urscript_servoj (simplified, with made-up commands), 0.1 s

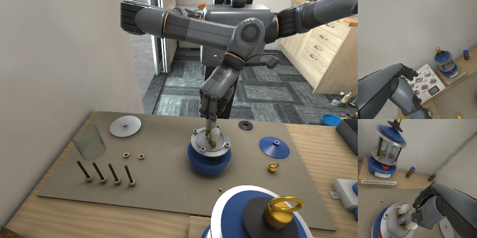R joints 95 58 -81 121 72 -104 126, 547 -106 228, 1 1 -100, 69 -72 0, 10, tips 16 34 123, 25 61 124, 6 60 124, -13 42 57. L joints 108 56 -57 66 -99 97 -148, 610 119 500, -1 0 -100, -100 0 1, 96, tips 17 13 122, 29 -106 123, 6 -107 125, -18 -107 121. Torso joints 651. Base. Camera 952 -176 562, -75 -7 -66, -8 100 -2
right: servoj([1.6496, 1.0116, -1.4182, 2.1128, 1.2540, -1.8081, 2.2051])
right: rq_move(228)
right: set_thumb([0.016, 0.034, 0.123])
right: set_index([0.025, 0.061, 0.124])
right: set_middle([0.006, 0.060, 0.124])
right: set_ring([-0.013, 0.042, 0.057])
left: servoj([1.8925, 0.9854, -0.9933, 1.1470, -1.7366, 1.6895, -2.5798])
left: rq_move(0)
left: set_thumb([0.017, 0.013, 0.122])
left: set_index([0.029, -0.106, 0.123])
left: set_middle([0.006, -0.107, 0.125])
left: set_ring([-0.018, -0.107, 0.121])
set_torso([0.651])
set_base([0.000, 0.000, 0.0000])

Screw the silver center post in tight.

right: servoj([1.6499, 1.0099, -1.4188, 2.1110, 1.2545, -1.8110, 2.2015])
right: rq_move(214)
right: set_thumb([0.016, 0.032, 0.123])
right: set_index([0.025, 0.063, 0.124])
right: set_middle([0.006, 0.062, 0.124])
set_base([0.000, 0.000, -0.0001])
